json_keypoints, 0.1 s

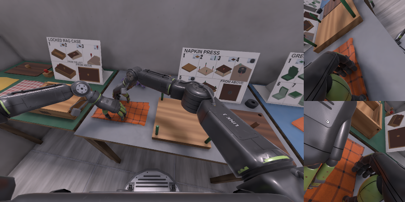R 531 187 30, -1 -1 -100, 25 97 -1, 56, tips 15 11 124, 21 82 125, 4 83 125, -13 83 122, -27 85 110. L 407 202 21, 1 1 -100, 3 100 1, 56, tips 15 -12 125, 21 -82 125, 4 -83 125, -13 -83 122, -28 -85 110. Base. Head 0 48. Camera 102 4 501, 67 0 -74, 0 -100 0
{"right": {"points": [531.7, 188.4, 149.5, 521.6, 150.2, 30.0, 540.4, 223.7, 29.0], "thumb": [14.9, 11.5, 124.4], "index": [21.2, 82.0, 125.3], "middle": [3.6, 82.7, 125.3], "ring": [-12.7, 83.1, 121.7], "little": [-27.5, 84.8, 109.5]}, "left": {"points": [406.5, 201.0, 141.5, 408.2, 240.1, 21.9, 406.3, 164.4, 21.1], "thumb": [14.9, -11.6, 124.6], "index": [21.2, -81.9, 125.4], "middle": [3.6, -82.7, 125.3], "ring": [-12.6, -82.8, 121.8], "little": [-27.6, -84.9, 109.5]}, "base": [0.0, 0.0, 0.000], "head": [0.002, 0.836]}

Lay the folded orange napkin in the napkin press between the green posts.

{"right": {"points": [531.0, 186.7, 138.7, 521.3, 148.7, 19.1, 540.2, 222.3, 18.3], "thumb": [15.0, 11.0, 124.4], "index": [21.2, 81.3, 125.3], "middle": [3.6, 82.4, 125.3], "ring": [-12.7, 82.9, 121.6]}, "left": {"points": [406.5, 199.8, 141.4, 408.2, 239.0, 21.8, 406.4, 162.9, 21.0], "thumb": [15.0, -11.7, 124.5], "index": [21.3, -82.3, 125.4], "middle": [3.6, -82.3, 125.3], "ring": [-12.6, -82.6, 121.8]}}
